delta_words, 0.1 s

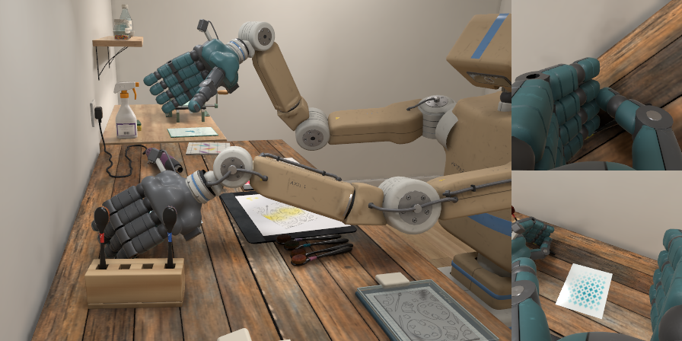R -180 158 1047, -69 53 -49, -59 -1 81, 156, tips 0 -97 180, 43 93 184, 14 93 184, -14 93 184, -43 93 184. L -255 387 751, -83 55 -9, 20 45 87, 0, tips 0 12 180, 43 -7 183, 14 -7 183, -14 -7 183, -43 -7 183. Camera 433, 1 30 95, 100 -3 0

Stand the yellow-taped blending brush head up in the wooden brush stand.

R right 0t500500500i500500500m500500500r500500500l500500500 L right 14 down 1 away 1 tipaway 2 ccw 2 tipright 5t500499500i500501499m500501499r500501499l500501499
